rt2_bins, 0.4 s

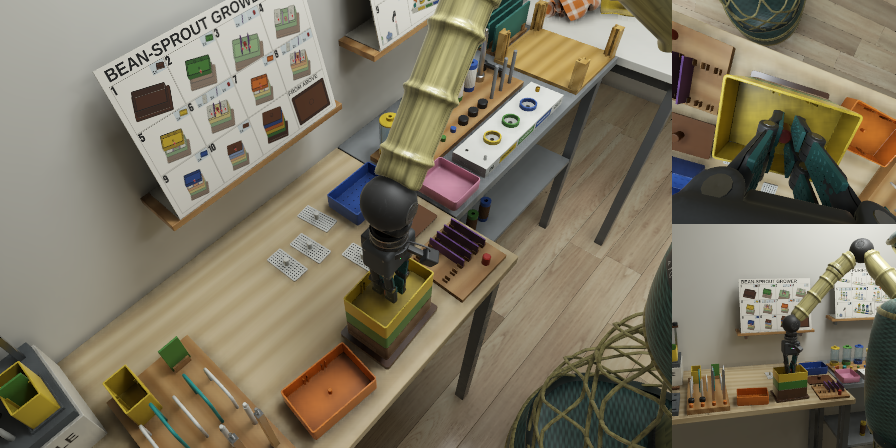R 628 35 940, 0 0 -100, 43 90 0, 13. Base. Camera 518 550 1767, 23 -59 -77, -96 -26 -8

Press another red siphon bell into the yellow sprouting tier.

0 128 128 114 128 128 128 255 128 128 128
